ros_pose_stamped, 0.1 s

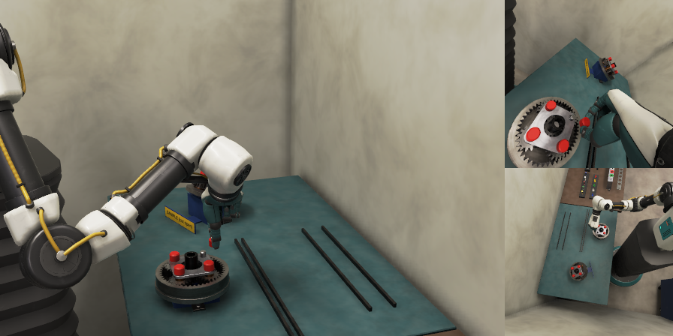R 392 -220 955, 2 3 -100, 38 92 4, 6, tips 15 33 124, 16 62 125, 7 45 64, -10 42 56, -21 41 51. Base. Camera -141 -1216 1491, 50 80 -33, 85 -53 -1
pose: {position: {x: 0.3922, y: -0.2204, z: 0.9548}, orientation: {x: 0.194, y: 0.981, z: 0.018, w: 0.006}}
gripper: {position: 0.0057}
thumb: {thumb_x: 0.0154, thumb_y: 0.0327, thumb_z: 0.1240}
index: {index_x: 0.0158, index_y: 0.0623, index_z: 0.1250}
middle: {middle_x: 0.0066, middle_y: 0.0446, middle_z: 0.0638}
ring: {ring_x: -0.0097, ring_y: 0.0419, ring_z: 0.0563}
little: {little_x: -0.0215, little_y: 0.0410, little_z: 0.0514}
base: {forward: 0.0000, left: 0.0000, turn_left: 0.000}

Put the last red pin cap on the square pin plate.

pose: {position: {x: 0.3758, y: -0.2072, z: 0.9557}, orientation: {x: 0.193, y: 0.981, z: 0.019, w: 0.004}}
gripper: {position: 0.0000}
thumb: {thumb_x: 0.0168, thumb_y: 0.0450, thumb_z: 0.1205}
index: {index_x: 0.0175, index_y: 0.0502, index_z: 0.1214}
middle: {middle_x: 0.0066, middle_y: 0.0448, middle_z: 0.0636}
ring: {ring_x: -0.0098, ring_y: 0.0415, ring_z: 0.0564}
little: {little_x: -0.0208, little_y: 0.0408, little_z: 0.0517}
base: {forward: 0.0000, left: 0.0001, turn_left: 0.000}
